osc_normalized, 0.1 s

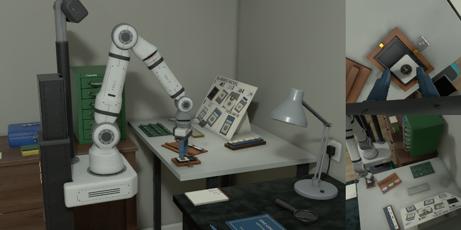R 387 -49 43, 0 0 -100, -63 -78 0, 44. Base. Camera -278 -1703 681, 34 91 -25, 94 -35 0

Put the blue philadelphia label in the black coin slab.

[0.090, 0.079, 0.007, 0.000, -0.002, 0.176, 0.05, 0.000, 0.000, 0.000]
